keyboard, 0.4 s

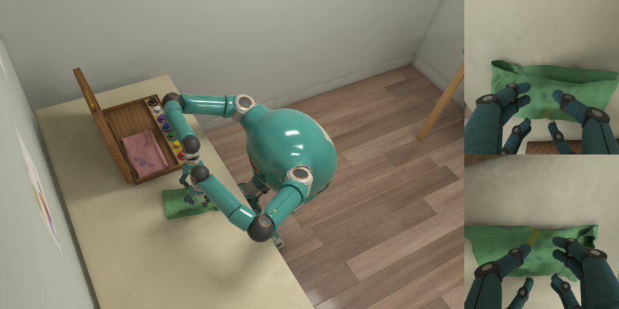R -48 1506 1031, 7 99 -12, 95 -3 32, 34, tips 0 -26 146, 12 25 147, -12 25 147. L -24 1504 951, -1 99 14, -96 3 -28, 34, tips 0 26 145, 12 -25 146, -12 -25 146. Base. Camera 1554, 6 78 62, 100 -8 0

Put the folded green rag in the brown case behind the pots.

R> d3 f27 k1 q1 l1 L> d2 f28 w3 i1 q1 l1 x1
